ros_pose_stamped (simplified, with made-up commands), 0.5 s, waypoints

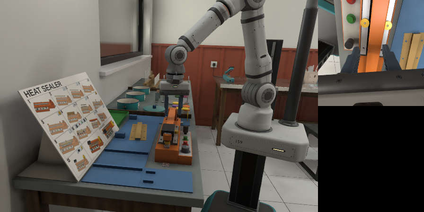R 349 -288 935, 0 0 -100, 52 -85 0, 42. Base. Camera 1154 50 1201, -86 -43 -27, -45 89 3
pose: {position: {x: 0.3488, y: -0.2884, z: 0.9353}, orientation: {x: -0.962, y: -0.273, z: 0.002, w: 0.000}}
gripper: {position: 0.0424}
base: {forward: 0.0000, left: 0.0000, turn_left: 0.000}

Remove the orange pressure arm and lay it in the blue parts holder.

pose: {position: {x: 0.3805, y: -0.2834, z: 0.9350}, orientation: {x: -0.984, y: -0.179, z: -0.002, w: -0.003}}
base: {forward: 0.0003, left: 0.0000, turn_left: 0.000}
